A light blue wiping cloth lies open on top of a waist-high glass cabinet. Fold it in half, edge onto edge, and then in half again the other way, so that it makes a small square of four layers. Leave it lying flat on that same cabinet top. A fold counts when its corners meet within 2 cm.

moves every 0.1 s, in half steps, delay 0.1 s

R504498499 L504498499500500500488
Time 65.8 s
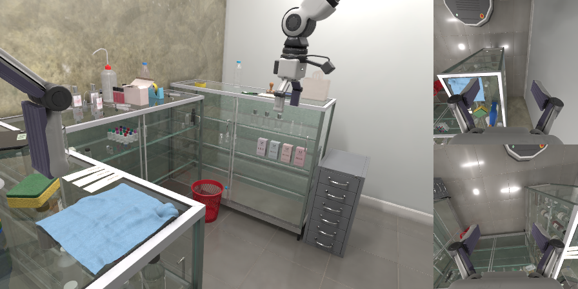C521 R550546440500600500440500420096e601444403 L466525282500600500440500420096e521447230

L506498517500492500500
L508500543500476500477
L511504571500462500500
L514510591500452500485
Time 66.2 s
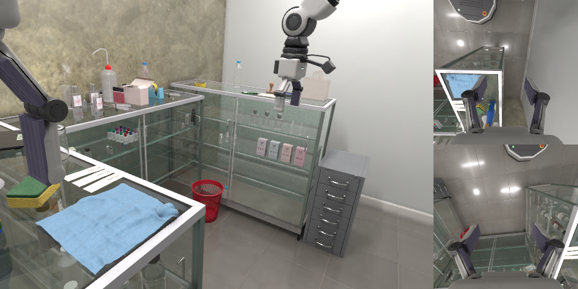C521 R550546440500600500440500420096e601443402 L467526287500600500449500414070e522445235

L515516601500448502500
L514522603502446502486
L513528599502448500500
L513532597504450499486
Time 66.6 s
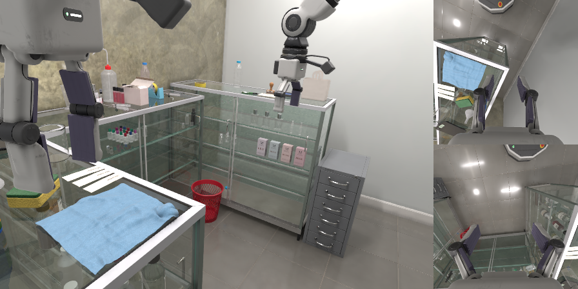C521 R550546440500600500440500420096e601443402 L469531311500600498488498401045e523437267

L515536597504450501500
L515538595504450501500
L515542595502450500500
L513544595502452500500
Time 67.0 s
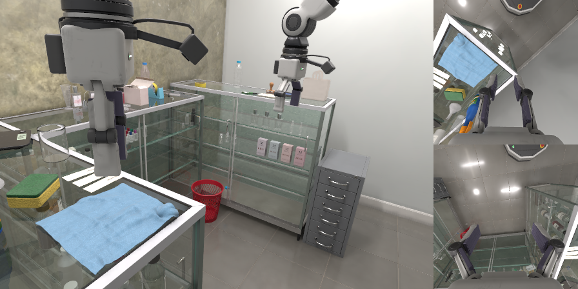C521 R550546440500600500440500420096e601443402 L471538328500600499520499402033e524438285

R502500500 L513546595504454499500
L512546593504454501500
L512550589502456502500
L511558583502460500500
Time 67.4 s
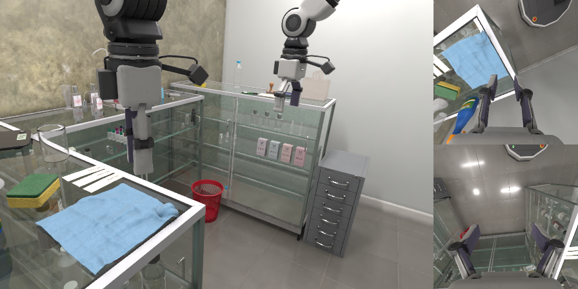C521 R550546440500600500440500420096e601443402 L473548348500600499551499414033e525446307

L510566577504462499500
L510572573504464499500
L509572569502466502500
L511570565502470502500
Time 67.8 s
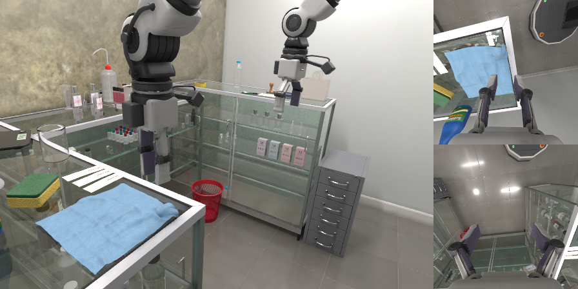C521 R551546440500600500440500420096e601443402 L475562365500600499572499430033e525458323

L509558553502476502500
L507544539504480499500
L505526522504488499500
hold
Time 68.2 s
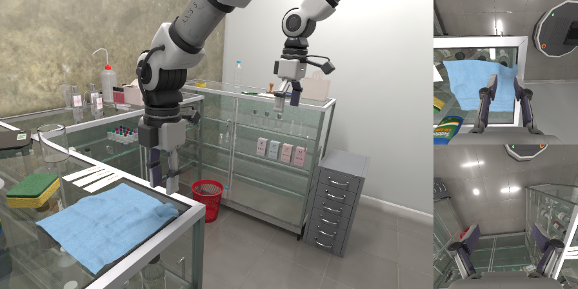C521 R551546441500600500440500420096e601443402 L477573375500600499583499444033e524470332

hold
hold
hold
hold
hold
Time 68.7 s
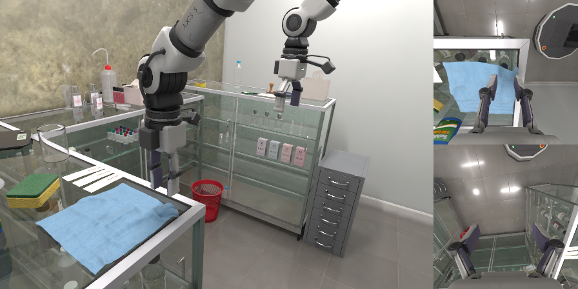C521 R551546440500600500440500420096e601443402 L477574376500600500583500444033e523471333

hold
hold
L501520496
L499540496
L496544499
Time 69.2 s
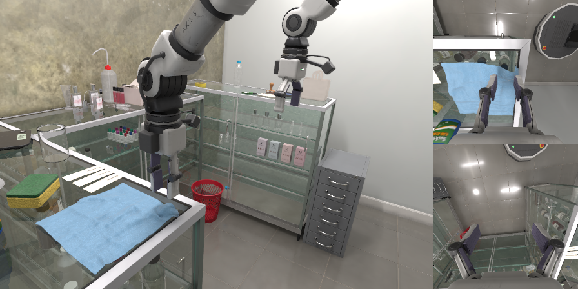C521 R551546440500600500440500420096e601443402 L477578375500600500583500444033e522474333

L492534501
L492526503
L494520503
L498520500
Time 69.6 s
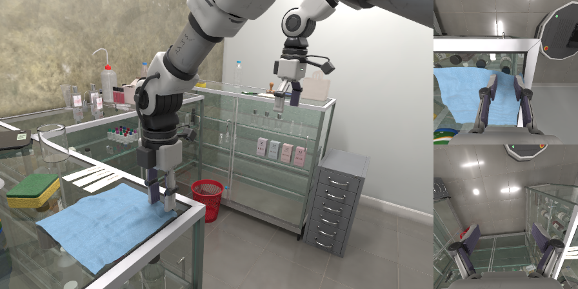C521 R550546440500600500440500420096e601443402 L475584376500600500583500444033e520478334

L500520500500500502506
L502512498
L503504496500500500511
L507504493
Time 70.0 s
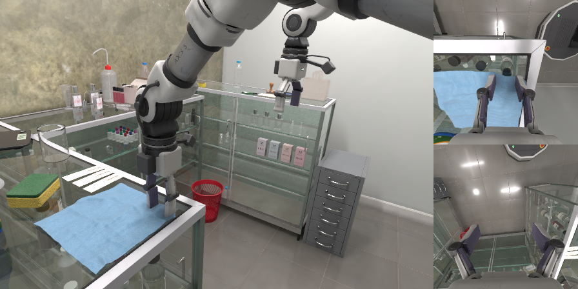C521 R551546440500600500440500420096e601443402 L474587377500600500583500444042e519481335

L507504493500500500505
L507504493
L507504493
L507504493
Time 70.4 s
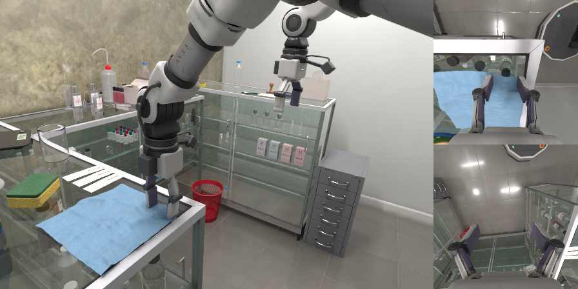C521 R551546440500600500440500420096e601443402 L475587376499600501583501444050e519480335

hold
hold
hold
L503476494
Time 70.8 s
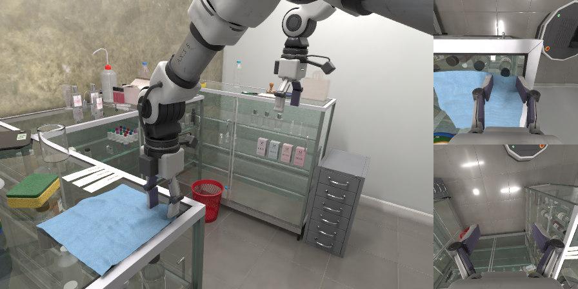C521 R551546440500600500440500420096e601443402 L476587376499600501583501444050e519480335

L500450486498500498490
L497430462500498500480
L496432436500496500500
L493452418
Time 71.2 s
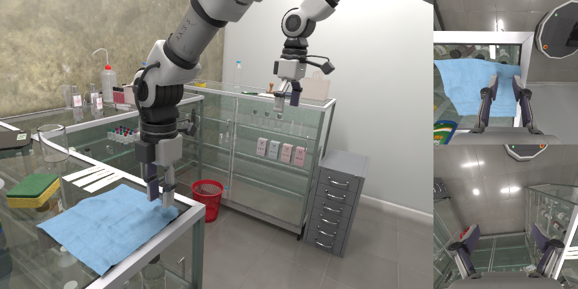C521 R550546441500600500440500420096e601443402 L475577371499600500583501445031e521473332

L492476410500498498500
L492494424
L495498444
L498498470
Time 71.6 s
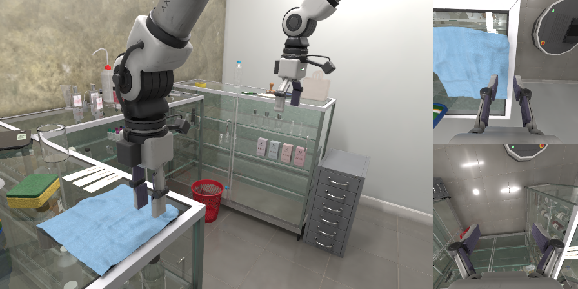C521 R551546440500600500440500420096e601443402 L473573355500600501584500446031e518462321

hold
hold
hold
hold
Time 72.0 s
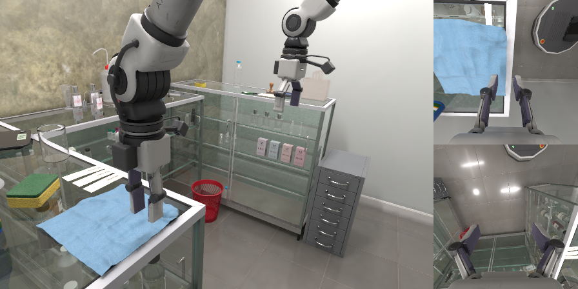C521 R551546440500600500440500420096e601443402 L473572353500600500584500446031e517461318

L500500498
L500512498
L500532500
L500546502
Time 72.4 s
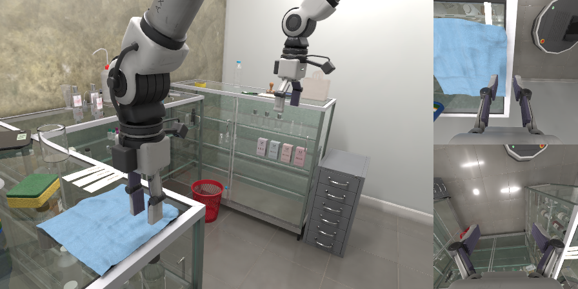C521 R551546440500600500440500420096e601443402 L473574353500600500584500446031e517462319

L500548502
L502542500
L504532497
L504522497
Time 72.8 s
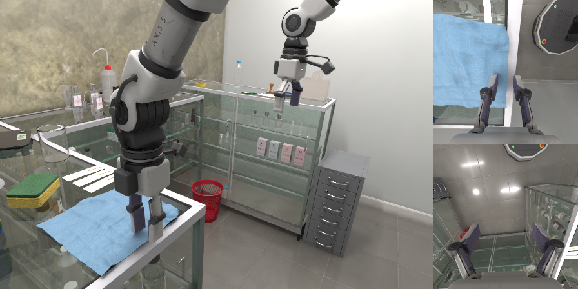C521 R550546440500600500440500420096e601443402 L473584353500600500584500446031e514469321

L504518497
L500512500500500500491
L496508503
L493508505500500500480
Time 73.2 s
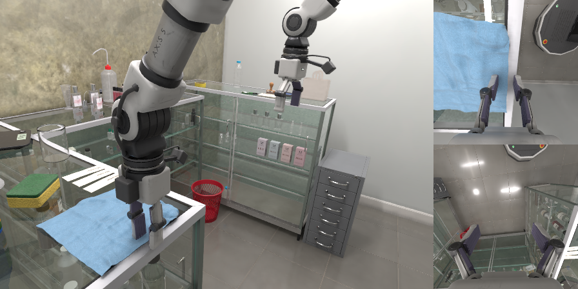C521 R551546440500600500440500420096e601443402 L473587353500600500584500446030e512471322

L491508505
L491506505500500500468
L489506506
hold
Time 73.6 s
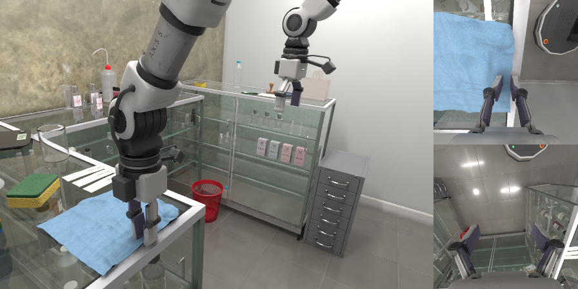C521 R551546440500600500440500420096e601444402 L471587355500600500584500446008e512473323

L498506500
hold
hold
hold
L515500488495500491500
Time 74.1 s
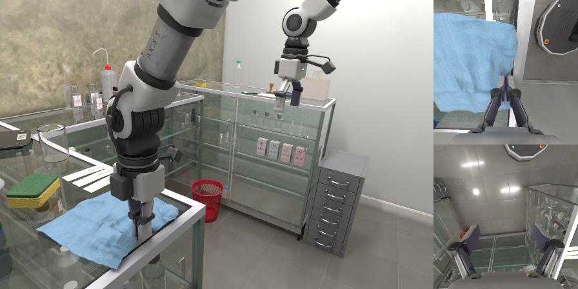C521 R551546440500600500440500420096e601443402 L470587355499600500584501446001e511473323

L529494478488500483500
L539486473485500476500
L543480472482500470500
L532478480479498466500
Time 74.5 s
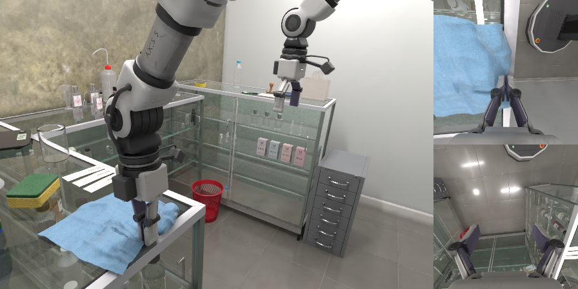C521 R550546440500600500440500420096e601443402 L475585351512599492583486446001e511473322

L519480489477500467500
L505486495480500468500
L498490498480500468500
L496490499479500466500
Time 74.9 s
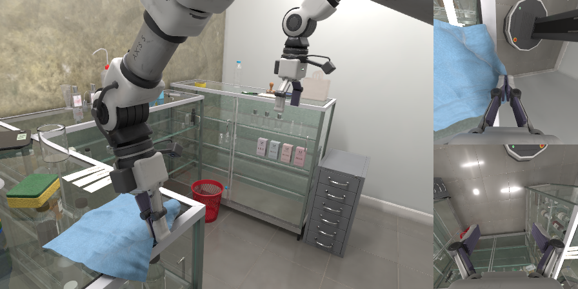C521 R551546440500600500440500420096e601443402 L479582350531593480578463450001e508479323

L494488501480500468500
L485478506485500476500
L474468516490500485500
L457462526498500500500
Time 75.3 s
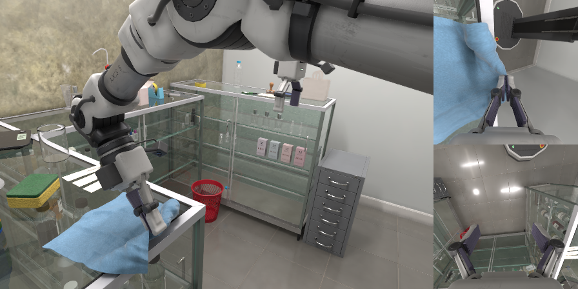C521 R550546440500600500440500420096e601443402 L476579351550581468568441457001e503495325

L446466533508500511500
L448474531515500520500
L459484524516500526500
L474488514515500524500
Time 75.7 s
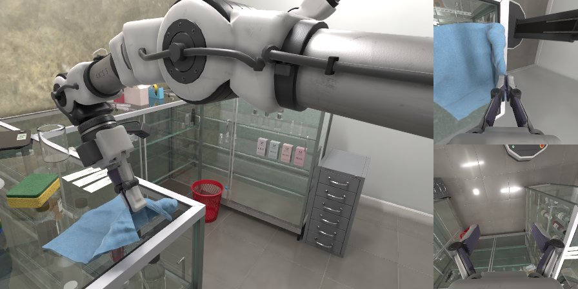C521 R550546440500600500440500420096e601443402 L465573358546584471571446455001e501507325

L487492508512502517500
L494494503507500509500
hold
L501498496500500502500
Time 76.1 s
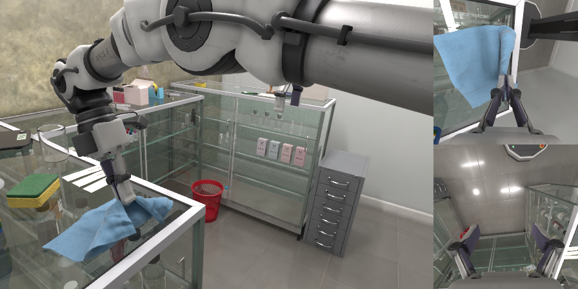C521 R551546440500600500440500420096e601443402 L461572361535591478577459451001e502499325

hold
hold
hold
hold
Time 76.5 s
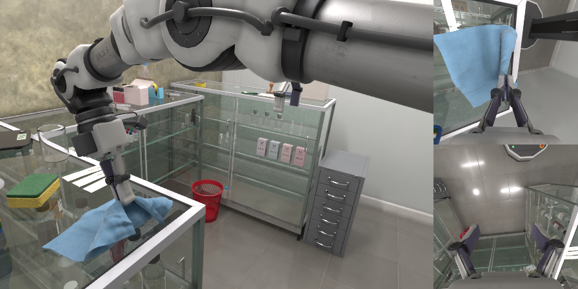C521 R550546440500600500440500420096e601443402 L461572361534591478577459451001e502499325

L490502501503494508500
L476508505508488513500
L463514509511482519500
L455516510513480522500
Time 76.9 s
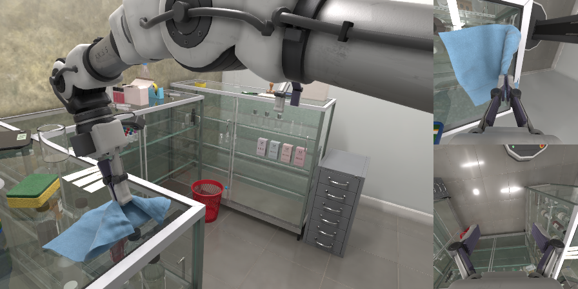C521 R551546440500600500440500420096e601443402 L458574362530594482582465454001e501499324

L459516507511484521500
L471512506508488515500
L486506504
L498500500503498504500
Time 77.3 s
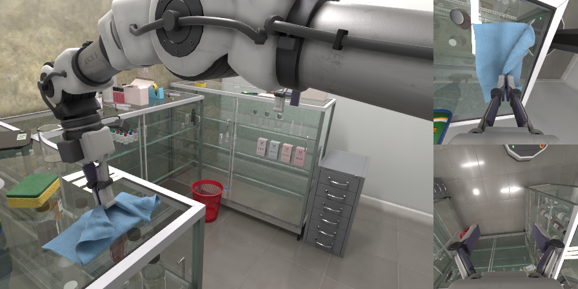C521 R550546440500600500440500420096e601443402 L450577364521597491589477461001e500501323

hold
hold
hold
hold
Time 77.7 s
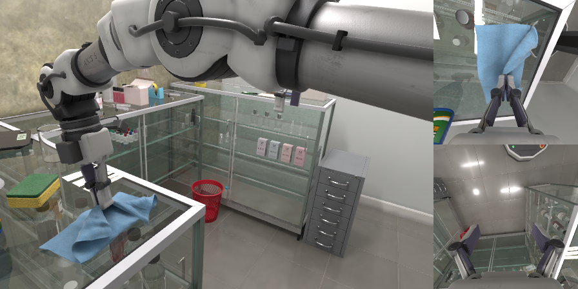C521 R551546440500600500440500420096e601443402 L449577364519598492590479462001e500501323

hold
hold
hold
L494496499501502504500
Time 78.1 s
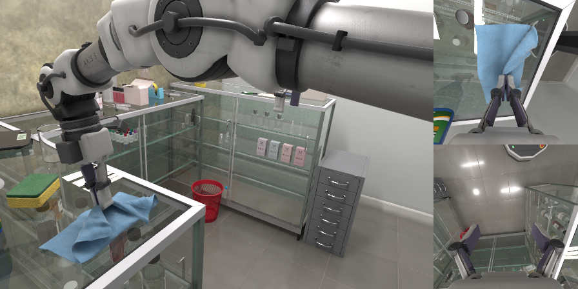C521 R550546440500600500440500420096e601443402 L449577364519598492590479461001e500501323

L486494498503504506500
L480494499503506508500
L480494499503506508500
L484494500503506506500
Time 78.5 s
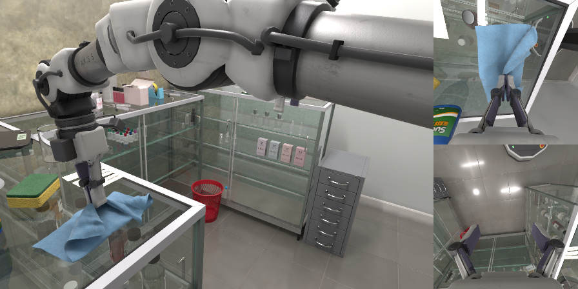C521 R551546440500600500440500420096e601443402 L446577365515599492589483458001e499503323

L488494500503504506500
L496496497503502504500
hold
hold
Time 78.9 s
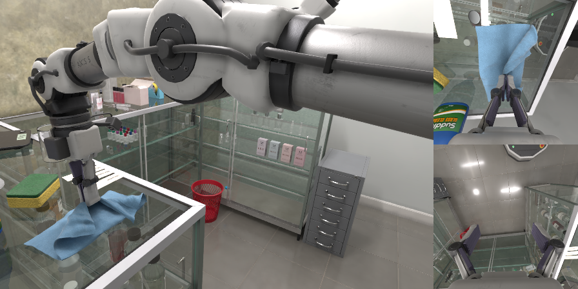C521 R550546440500600500440500420096e601443402 L443576365513599493588486456001e499506322

hold
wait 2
L498508498503496504500
L490518501503492506500
L486526502503494508500
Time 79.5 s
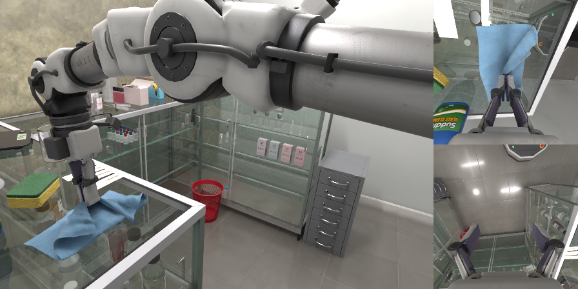C521 R551546440500600500440500420096e601443402 L442577365512599494589487456001e499506322

L486530500503496508500
L492528497503498508500
L497522496503500506500
L501508496503500504500
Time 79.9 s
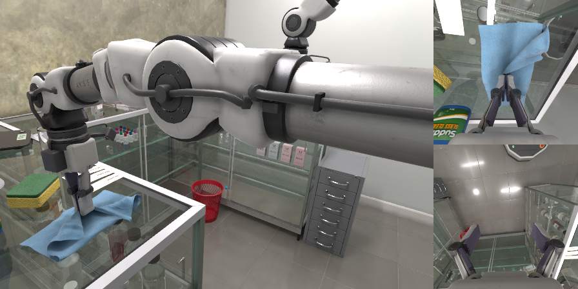C521 R550546440500600500440500420096e601443402 L439583366508600496591491459001e498515322

hold
hold
hold
hold
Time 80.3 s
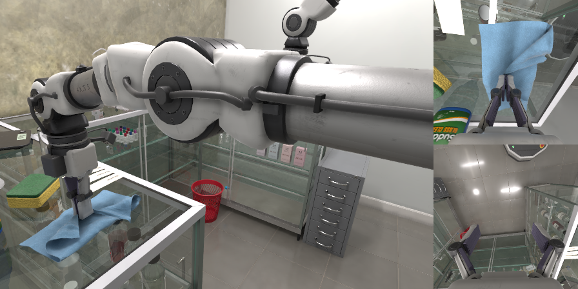C521 R551546440500600500440500420096e601443402 L438585366507600497591493459001e498515322

hold
hold
L507502495503500504500
L507508495503500508500
L509508493503500508500
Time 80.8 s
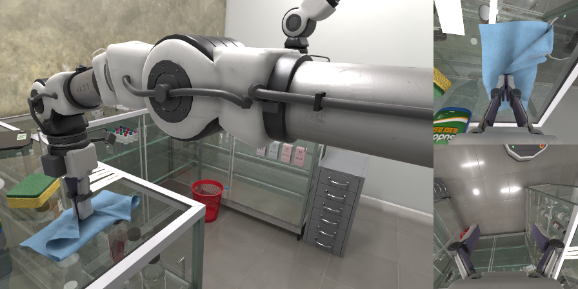C521 R550546440500600500440500420096e601443402 L438585366506600497591493459001e498513322

L509506495503500506500
L516504498503502504500
L524502499503506504500
L536502497502510502500
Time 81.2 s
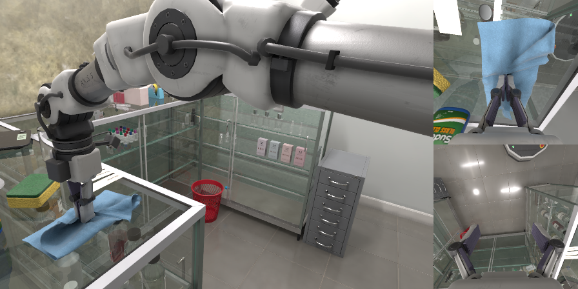C521 R551546440500600500440500420096e601443402 L439586366501600499591498458001e499504322

L544502498500512502500
L546502500500514500500
L546502500500514500500
L544502498500514498500
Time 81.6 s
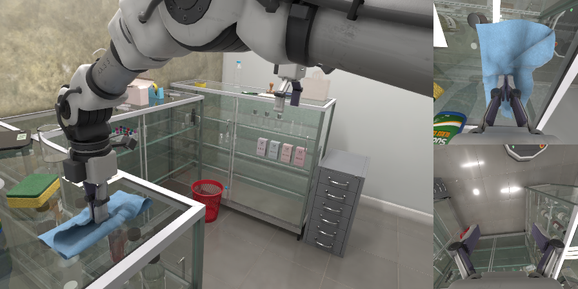C521 R551546440500600500440500420096e601443402 L447586366499600500587501451001e502493323

L540502499500512498500
L532502500500510498500
L522502499500506500500
L514498498500504500500
